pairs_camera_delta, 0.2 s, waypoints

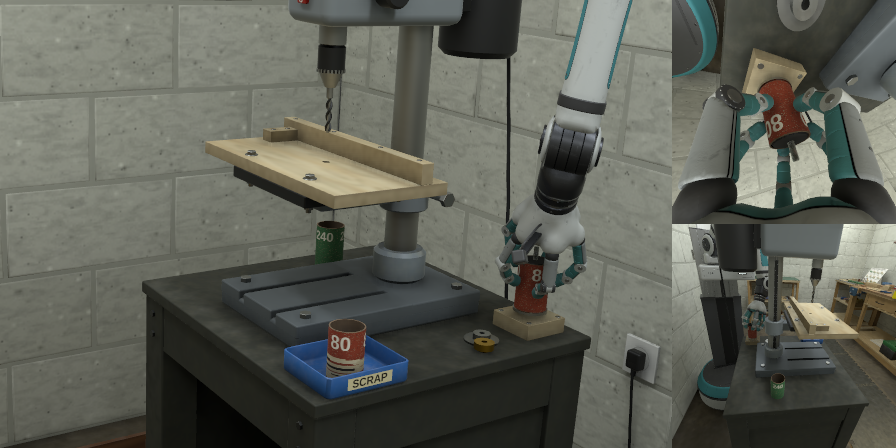R 297 74 1566, -6 71 70, -4 -70 71, 53, tips 0 -33 146, 30 -10 145, 21 28 146, -21 28 146, -30 -9 146. Camera 575, 5 -96 -28

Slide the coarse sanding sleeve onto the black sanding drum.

position x=+0 y=+0 z=+0 grip=+14 thumb thumb_x=+0 thumb_y=-8 thumb_z=+0 index index_x=+9 index_y=-3 index_z=+0 middle middle_x=+4 middle_y=+7 middle_z=+0 ring ring_x=-4 ring_y=+6 ring_z=+0 little little_x=-9 little_y=-3 little_z=+0
